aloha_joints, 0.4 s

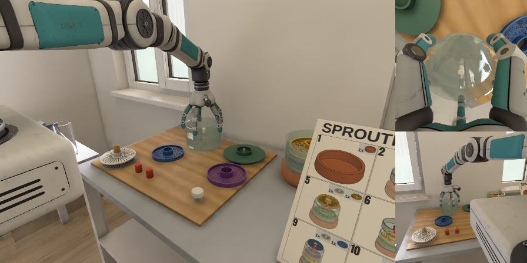R joints -18 79 33 0 68 -72, 768 234 98, 0 0 -100, 0 100 0, 150, tips 0 -82 146, 79 -26 146, 49 67 146, -49 67 146, -79 -25 146. Torso joints 734. Base. Camera 81 -386 434, 67 64 -36, 67 -74 -6
[-0.319, 1.381, 0.580, -0.003, 1.178, -1.250, 0.95, 0.000, -0.082, 0.146, 0.079, -0.026, 0.146, 0.049, 0.067, 0.146, -0.049, 0.067, 0.146, -0.079, -0.025, 0.146, 0.734, 0.000, 0.000, 0.000]

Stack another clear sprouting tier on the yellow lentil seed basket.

[-0.319, 1.360, 0.599, -0.002, 1.178, -1.250, 0.84, 0.000, -0.057, 0.151, 0.039, -0.013, 0.150, 0.024, 0.033, 0.150, -0.025, 0.033, 0.150, -0.039, -0.012, 0.150, 0.734, 0.000, 0.000, 0.000]
